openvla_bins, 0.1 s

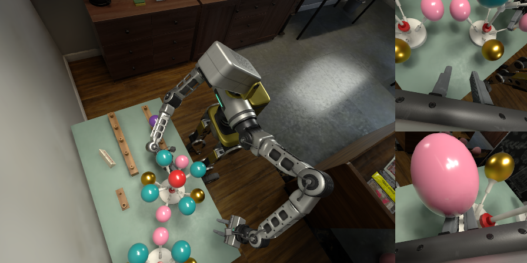R -109 228 1119, 64 70 31, 4 38 -92, 10. L 92 424 879, -64 15 75, 35 -81 46, 36. Base. Camera 1207, 16 -43 -89

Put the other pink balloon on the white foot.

127 131 130 126 127 128 0 128 128 128 128 128 128 83 128 128 128
